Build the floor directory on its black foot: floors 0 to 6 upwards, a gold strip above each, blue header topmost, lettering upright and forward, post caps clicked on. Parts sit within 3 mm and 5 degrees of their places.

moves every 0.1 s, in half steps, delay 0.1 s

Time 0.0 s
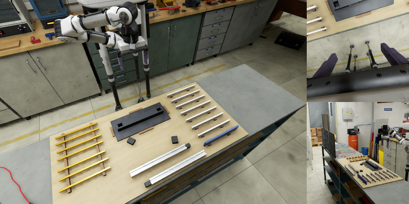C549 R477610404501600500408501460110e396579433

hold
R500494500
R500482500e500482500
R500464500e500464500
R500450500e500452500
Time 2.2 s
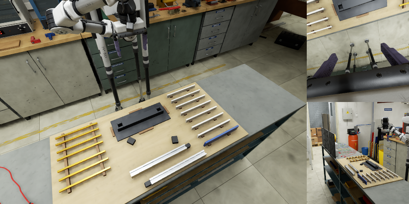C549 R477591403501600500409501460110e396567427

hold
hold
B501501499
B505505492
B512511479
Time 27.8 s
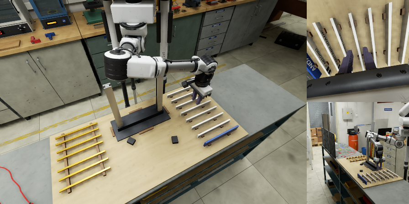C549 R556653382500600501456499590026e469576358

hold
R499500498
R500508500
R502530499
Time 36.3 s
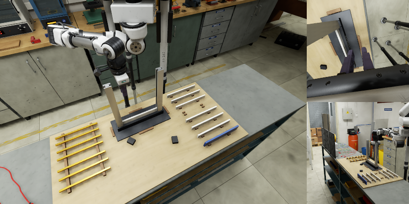C549 R463628377501600499457502590020e389581430

R400514479
R407538462
R413550452
R413550449
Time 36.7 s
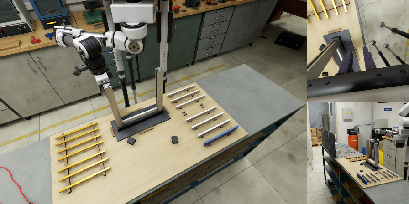C549 R445628375502600499457502590026e386590443

R413550447
R412548445
R412546443
R412544443
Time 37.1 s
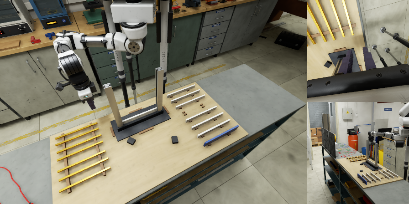C549 R427638364502600500457501590026e385598443

R412544443498498501500
R415540443
R425536449
R442528461499500503500
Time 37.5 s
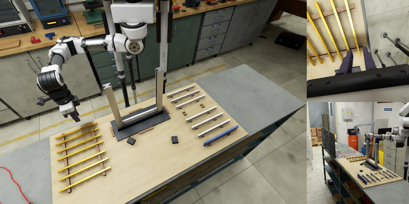C549 R407647351502600499456502590026e386603439

R468516479
R491506491
hold
hold
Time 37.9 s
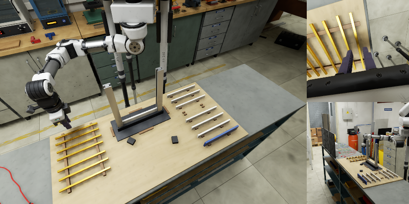C549 R399651346501600499456501590026e386604436

R499508498
R499532498
R500554500
R500562500
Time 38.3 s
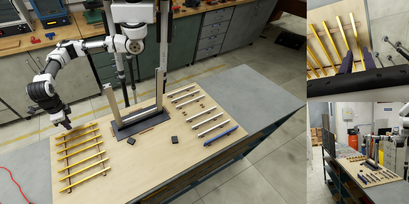C549 R399654346501600499456502590026e386606436

R500556500
R500542500
R500526500500500500474
R500512500
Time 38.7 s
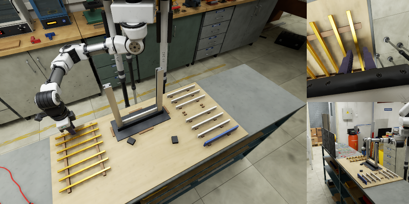C549 R399665346501600499456501590026e387612436

R500504500
hold
hold
hold
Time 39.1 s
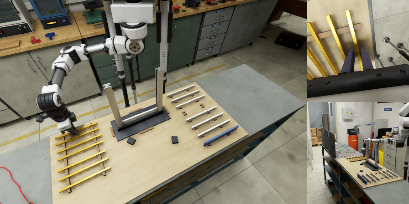C549 R399667346501600499456501590010e387613436

hold
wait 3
R503490501
R508462502
R520434507
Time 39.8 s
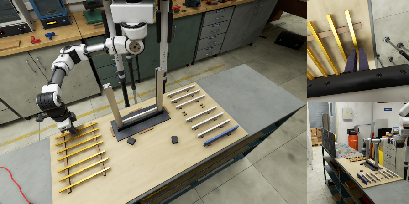C549 R400665346501600499456502590007e387613436

R542420518
R562416526
R570414528
R570414528
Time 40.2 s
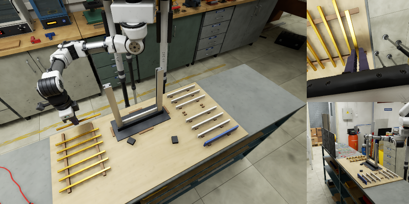C549 R407651349501600498456502590007e386607437

R570414528
R572416529
R573416526
R573414526500500500500
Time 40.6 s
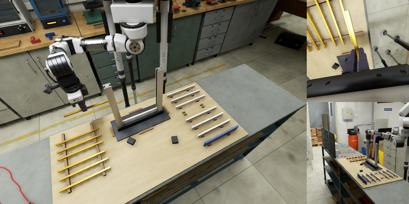C549 R424631356501600499456502590007e386600436

R573414526
R572416525
R571416523
R573416522
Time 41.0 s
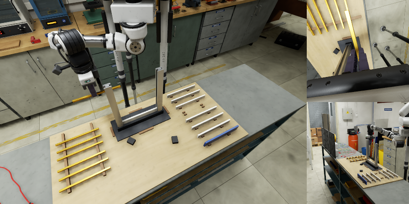C549 R439613362500600498456502590007e387590431

R575416521500500500500
R577418516501500502500
R580422505
R587434492501500502500
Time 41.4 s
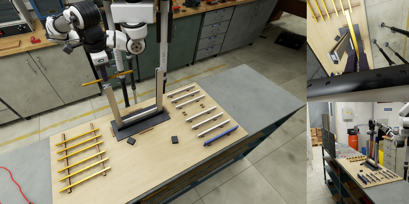C549 R454596366499600499456501590007e392576423

R595454483499500503500
R597476482
R579504487498500501500
R554520494
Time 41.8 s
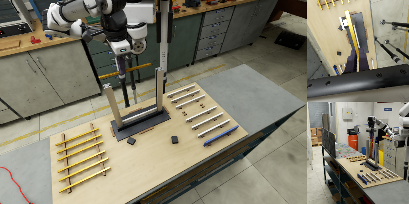C549 R474588363497600499456500590007e402562410

R524518498
hold
R500500500
hold
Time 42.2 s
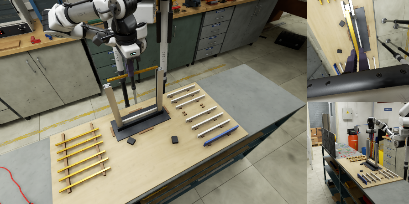C549 R478590363498600498456501590007e405560406

R500504500
R500516500
R500524500
R504518503
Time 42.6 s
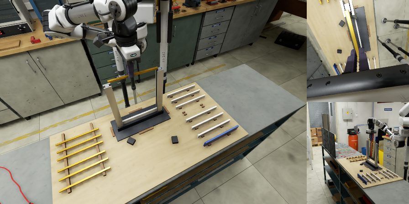C549 R478592363498600498456501590007e405561406

R506510503
R504512503501500497500
R500524500502500495500
R496546497502500495500
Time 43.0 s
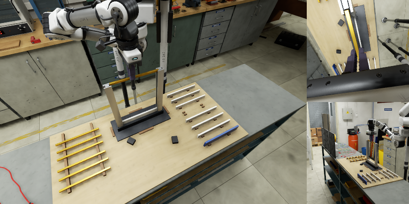C549 R479596363499600499456501590007e404562405

R496570497
R499592498501500497500
R500604500
R500610500
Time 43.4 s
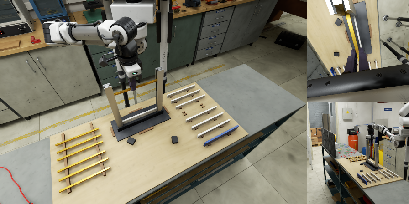C549 R479611363501600500456501590007e401570405

R500612500
R500612500
R500610500
R500608500
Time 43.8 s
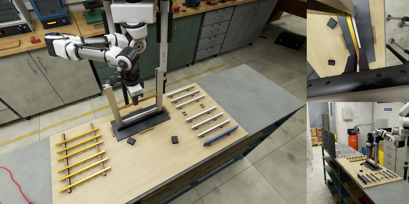C549 R479635363501600500456501590007e398582404

R500600500
R500578500
R500552500500500500513
R500526500
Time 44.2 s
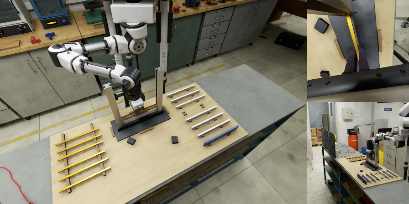C549 R479653363501600500456501590007e396593403

hold
hold
hold
hold
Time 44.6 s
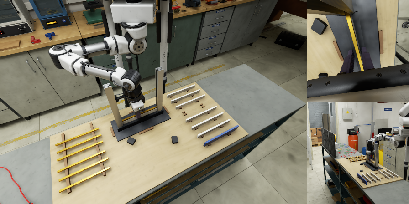C549 R479656363501600500456501590020e396595402

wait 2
R499490498
R498464496
R501434490
R517414477
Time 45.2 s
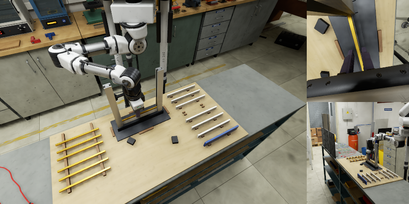C549 R479651362502600500456501590020e396593403

R534408470
R548408467
R558412469500500500506
R571420471
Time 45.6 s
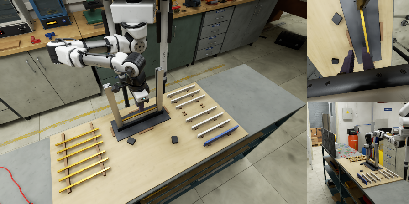C549 R486632356501600500456501590020e402584396

R582434474
R593450479
R599466485
R605484493
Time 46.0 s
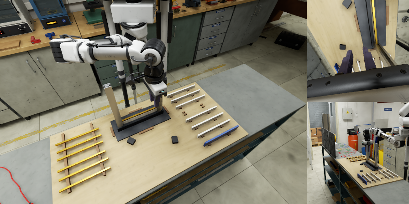C549 R504619352501600500456501590026e416575382

R608502499
R609516500
R606528500
R604536499
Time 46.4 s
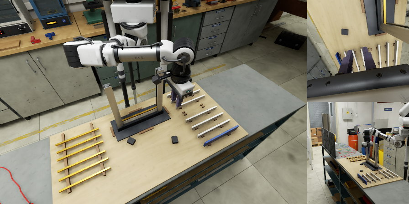C549 R526620351501600500457500590026e435572370

R600544496
R597552495
R594558493
R590564490
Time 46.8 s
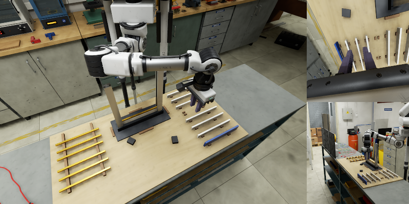C549 R547629351501600500457500590026e454575361

R585568489
R580574489
R575576487
R563570486500500500500
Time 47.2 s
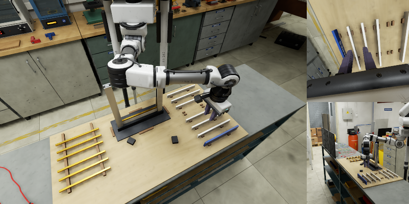C549 R562642349501600500457500590026e471583357

R546556489
R524530494
hold
hold
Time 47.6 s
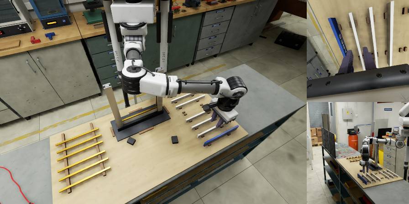C549 R573653347500600501457500590026e482590356

hold
R500508500
R501532502
R501554502
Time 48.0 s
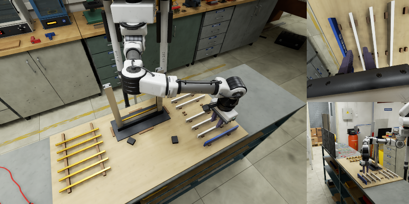C549 R573654347501600500457500590026e482591355

R501562502
R500556500
R500540500
R498524501500500500474
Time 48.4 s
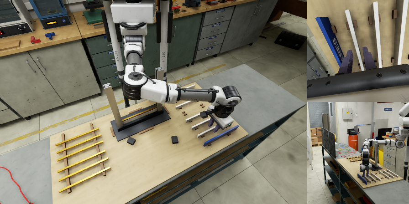C549 R573666348501600501457500590026e482597355

R500512500
hold
R500502500
hold
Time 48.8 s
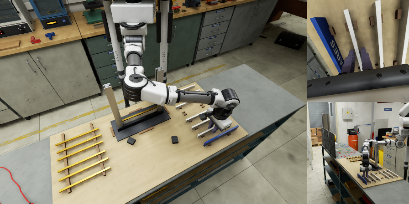C549 R573669348501600501457500590009e482599355

R500500500
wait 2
R500490500
R499460498
R496428493
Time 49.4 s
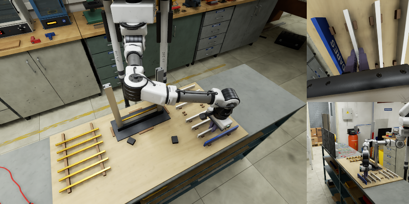C549 R573667348501600501457500590007e482599355

R490402485
R482392480
R476388481
R471390484
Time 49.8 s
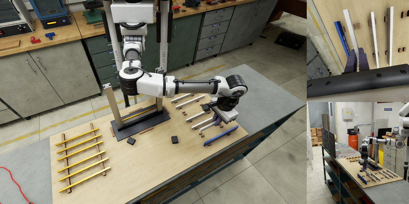C549 R570647344501600501457500590007e480592355

R463392486498500501500
R455396488
R445398495
R438404499501500502500
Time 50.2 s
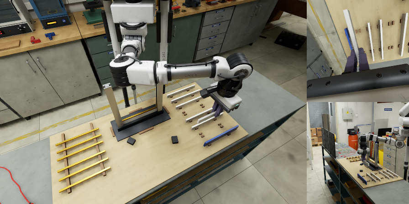C549 R562625342501600499457501590007e474582357

R429410504
R422418510
R414426517
R407436521499500503500
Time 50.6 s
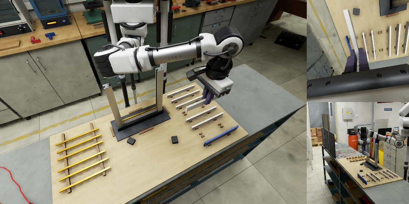C549 R547606343501600499456501590007e463574360

R401446524
R399454527
R396462531501500502500
R394468534
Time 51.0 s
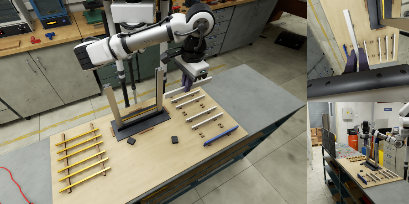C549 R526595348500600498456501590007e446571365

R392472535
R394472534501500502500
R394474534
R391476534499500503500
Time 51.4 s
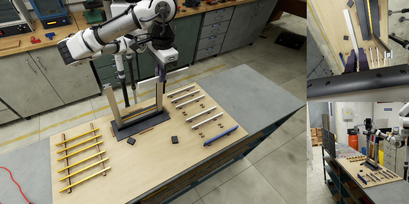C549 R504589355499600498456501590007e428572374

R391478534
R399488532
R423512526
R449528516
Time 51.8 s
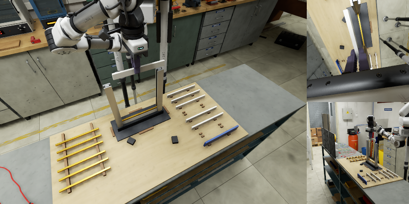C549 R483586362498600497456502590007e411570390

R476524506501500502500
hold
hold
hold
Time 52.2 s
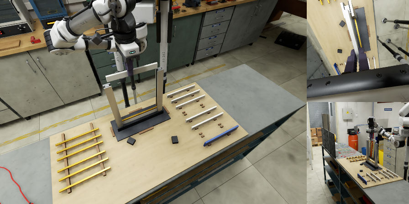C549 R478590363498600498456501590007e405573395

R502508499
R504520498
R504522500
R505512502
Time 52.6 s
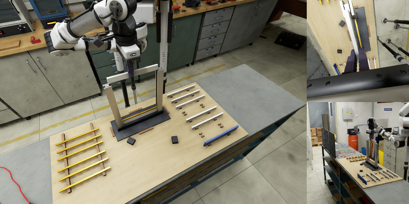C549 R478591363498600498456501590007e405574395

R505508502501502497500
R503514501
R499534498503500496500
R497556499502500495500
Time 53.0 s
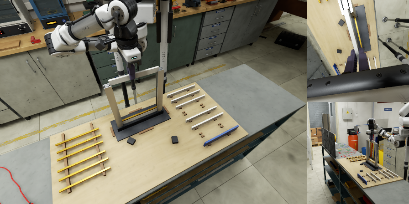C549 R479595363499600498457501590007e405576395

R497580499503500496500
R497596499
R500606500
R500608500
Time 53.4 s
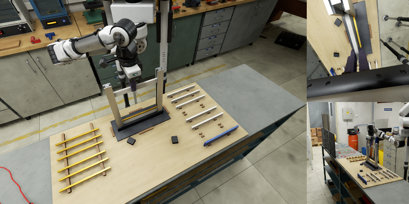C549 R479612363501600500457500590007e402586396

R500608500
R500606500
R500606500
R500604500
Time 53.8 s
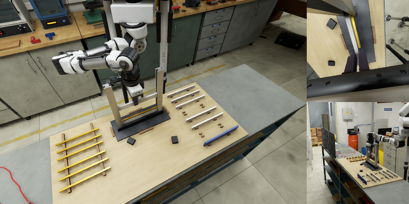C549 R479635363501600500457500590007e399600397

R500586500
R500562500499500498513
R500534500
R500514500
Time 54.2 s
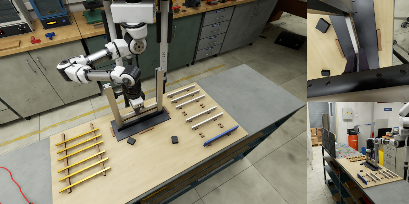C549 R479651363501600500457501590009e398612400

hold
hold
R500500500
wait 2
R500492500
R497464499
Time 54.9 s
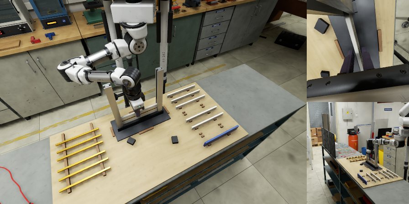C549 R479652363502600499457501590020e398613401

R493432499
R486408508
R481398515
R476396519
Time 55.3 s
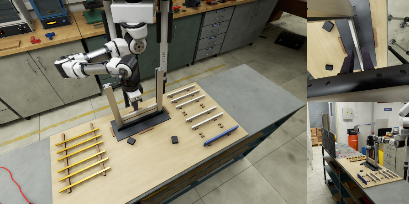C549 R477637364502600499457501590020e398607400

R475396520501500502506
R470396521
R463398520
R453404518
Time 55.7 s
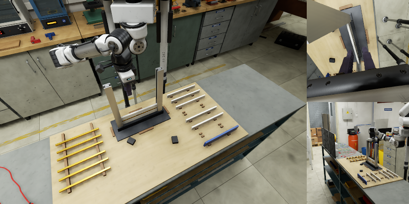C549 R471616368501600499457501590026e396596403

R440420514
R421454509
R408494497
R407532484
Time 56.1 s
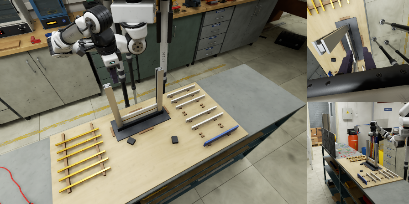C549 R457602370501600499457501590026e392588413

R414554471
R419566464500498500500
R421568459
R424570457
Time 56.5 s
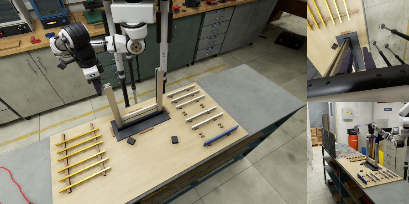C549 R442612365501600499456501590026e388596425

R427570453
R431572451
R431572451
R432572450
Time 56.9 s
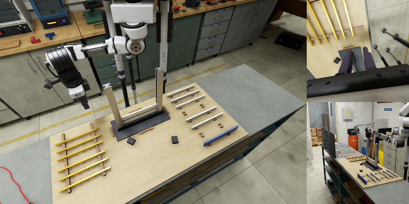C549 R425628354501600500456501590026e387607428

R431572448
R433572447
R437570450
R446562454
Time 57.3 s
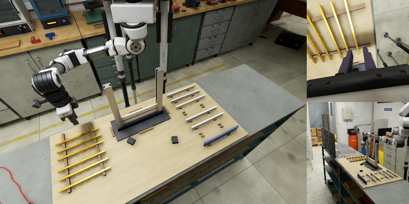C549 R410643344501600500456501590026e388614427

R458550464
R477528478
hold
hold
